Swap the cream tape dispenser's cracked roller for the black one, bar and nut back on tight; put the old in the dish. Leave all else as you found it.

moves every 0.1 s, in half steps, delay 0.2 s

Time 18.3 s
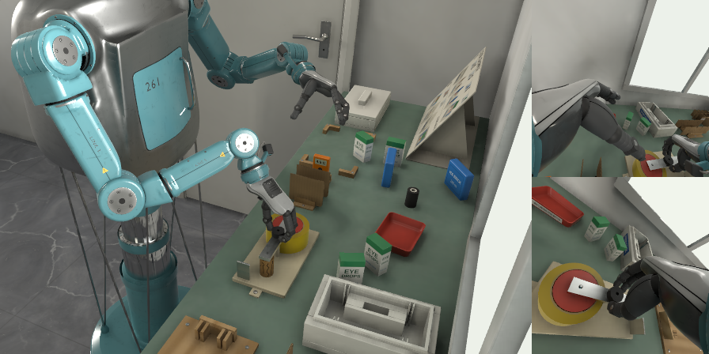C534 R509692481500600502554501416029t514525623i524569625m506569624e430657473 L533644532481553418405509528096t515512623i521394624m504394625e471651624

Rt501499501i500501500m500501501
hold
Rt501502501i500496500m500496501
R501500501t500504500i500496500
Rt500504500i500496500m500495500
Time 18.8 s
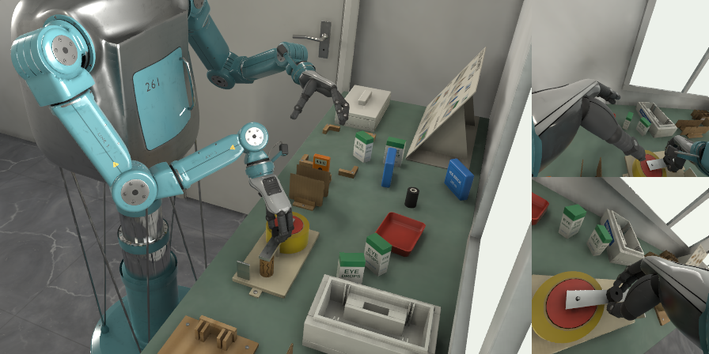C534 R508691481500600500544500410031t515524624i524570625m506570625e431656474 L533644532481553418405509528096t515512623i521394624m504394625e471651624

R501500501t500504500i500501500m500499500
Rt501506499i499497499m500496498
R501500501500498500500t501514496i499493498m500493497
R501500501500472500500i499492498m500492497
R501500501500428500500
R501500501501394501500t502515496i499491498m500491497e456498397
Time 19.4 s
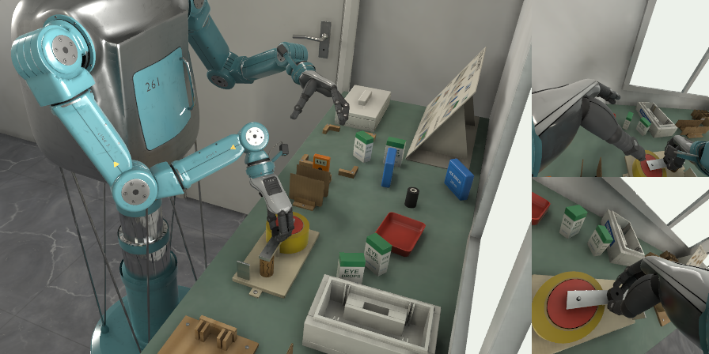C534 R509691481500600500546500411024t515528624i524567625m506566625e431656474 L533644532481553418405509528096t515512623i521394624m504394625e471651624

R501500501501380501500t503517496i499490498m500490497
R500500503501378501500t503519494m500489496
R499500504503380500500m500490496e488448389
R499500504503382500500i498490497
R499500504503386500500
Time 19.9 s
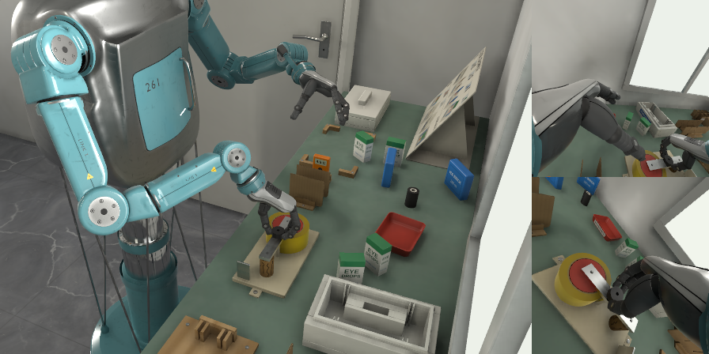C534 R509691480500600499600500502023t514528624i524566625m506565625e422650444 L533643532481553418405510528096t515512623i521394624m504394625e471651624

R497500503503390503500
R497500503503394503500
R497500503501394501500
R497500503501390501500
R496500502500386503500
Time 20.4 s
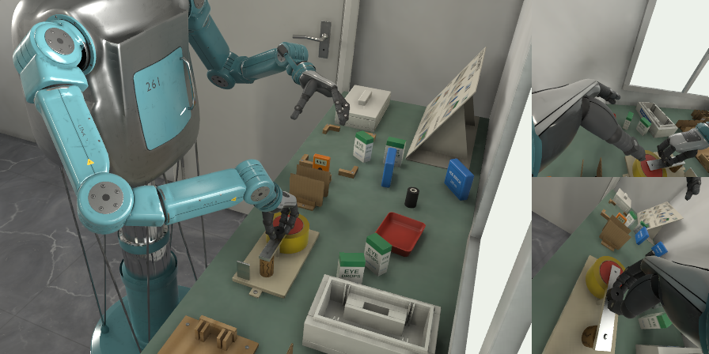C534 R509691480500600499560501580023t515528624i523566625m506565625e430637432 L533644532481553418405509528096t515512623i521394624m504394625e471651624

R496500502500382503500
R494500503501386501500e595456577
R496498502500424500500
R496498502499468501500
hold
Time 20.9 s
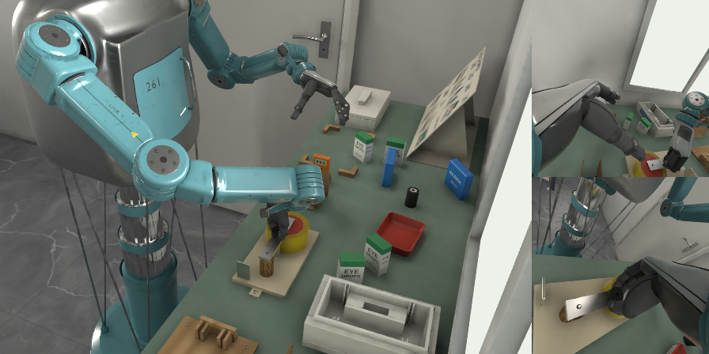C534 R509691481500600501464499593023t515527624i523566625m506564625e453627445 L534644532481553418405509528096t515512623i521394624m504394625e471651624

R496498499
R500500500500500500500
hold
hold
hold
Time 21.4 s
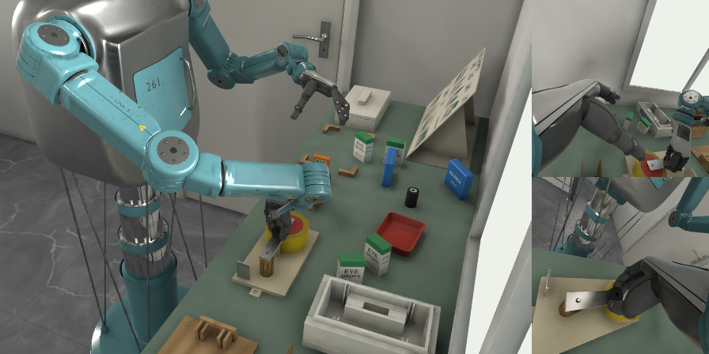C534 R509691481500600501458499591023t515527624i523566625m506564625e457625449 L533644532481553418405509528096t515512623i521394624m504394625e471651624

R500500500
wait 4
R497500500t501510498i500495499m500496499
R494498500500502500500t499500500i500499500m500499500
Rt500499500i500501500m500501500
R496500499499510501500t500499500i500502500m500502500
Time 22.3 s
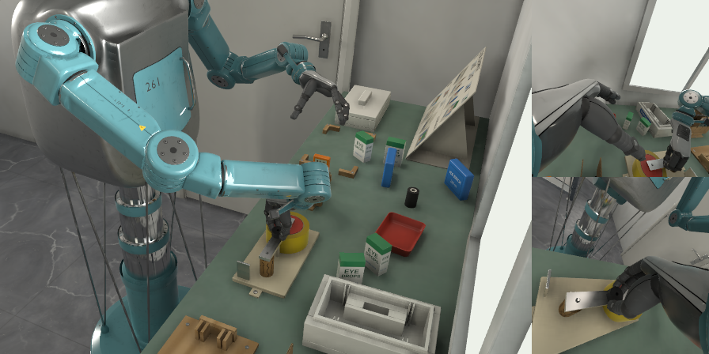C534 R509691481500600500458500591023t515527624i524566625m506564625e457625449 L533644532481553418405509528096t515512623i521394624m504394625e471651624

R499500499497550500500t501499500i500503500m500502500
R499502499499592499500t501499500i500503500m500502500
R499500499501612499500
R499498499501616499500
R500498500501610499500m500500499
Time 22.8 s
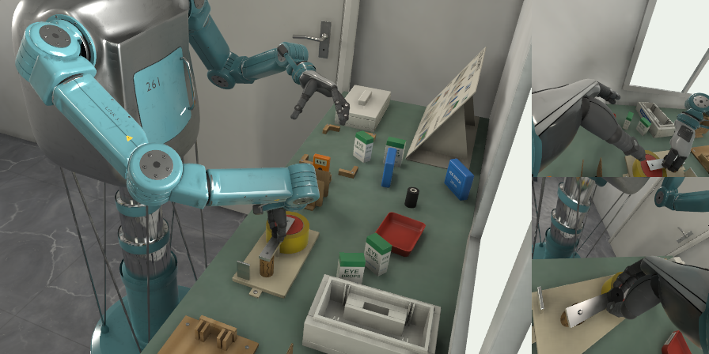C534 R509692481499600498492501600029t515524624i524569625m506567625e448629440 L533644532481553417405509528096t515512623i521394624m504394625e471651624

R501498501503602497500
R501498501503598497500
R500498503501600499500e453546519
R499498501501602499500
R501498501500610497500
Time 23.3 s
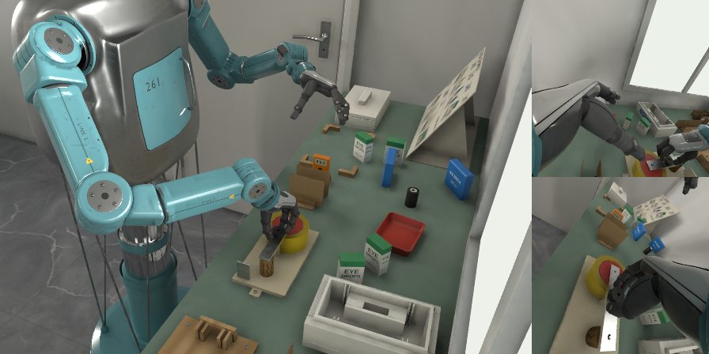C534 R509691481499600500583501555031t515523624i524570625m506569625e426639432 L533644532481553418405509528096t515512623i521394624m504394625e471651624

R501500499499618499500
R501500499499622499500m500498500
R503498500499622499500
R501498501497622500500e543524618
R499500501497614500500m500502500
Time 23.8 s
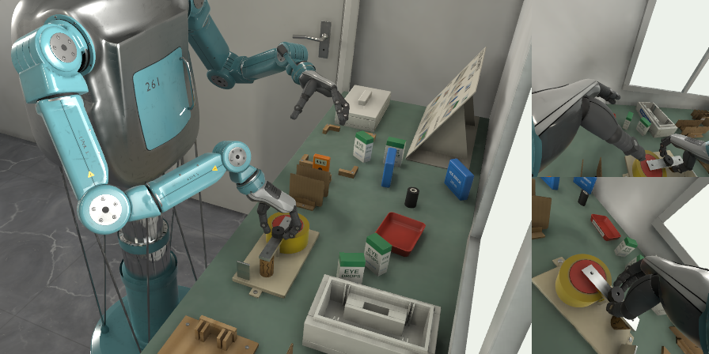C534 R509691481500600502590501455030t515523624i524570625m506568625e426654456 L533644532481553418405509528096t515512623i521394624m504394625e471651624

R499498501497572500500
R497498503497528500500
Rm500501500
R500500500i500501500
Rt500503500i500498500m500498500
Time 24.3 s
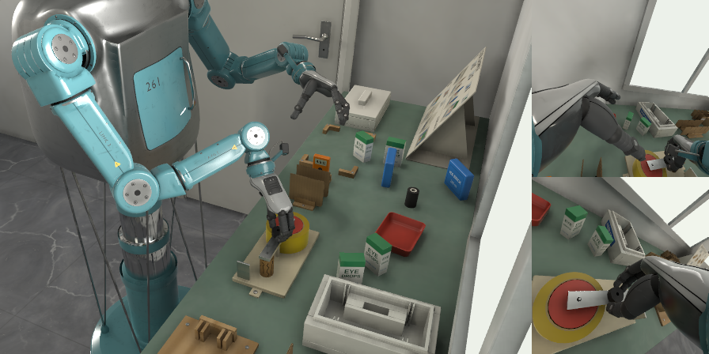C534 R509691481501600501543500410031t515523624i524570625m506570625e432655471 L533644532481553418405509528096t515512623i521394624m504394625e471651624

Rt500505500i500496500m500496500
R500502500m500496500
R500502500500498500500t500504500i500501500m500496500
Rt500504499i500498499m500499499
Rt501512497i499494498m500496498
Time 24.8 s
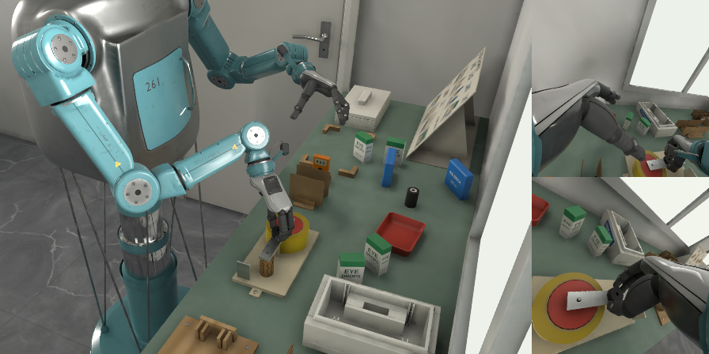C534 R509691481501600500543500410026t515526624i524568625m506567625e433655471 L533644532481553418405509528096t515512623i521394624m504394625e471651624

R500502500500490500500t502517495i499490498m500493497
R501500499500450500500
R501500499500408500500t502516495m500492498e462496408
R501500499500386500500t502519494i498490497m500492497
R500500500501380501500m500492497
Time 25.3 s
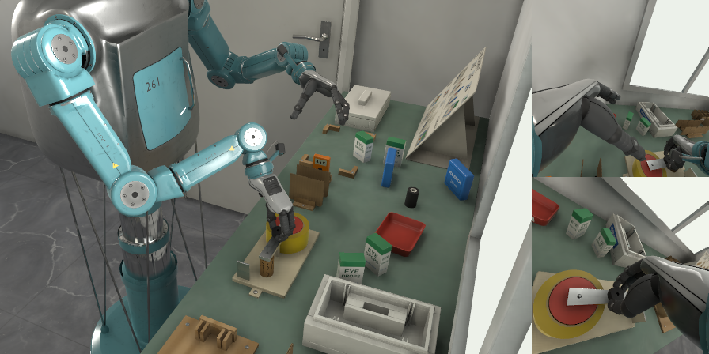C534 R509691481500600500557500418023t515528624i524567625m506566624e430656467 L533644532481553417405509528096t515512623i521394624m504394625e471651624

R501500501501378501500
R500500503501378501500t501519494e500438397
R499500501503386500500
R499500501503396500500
R499500501501400501500
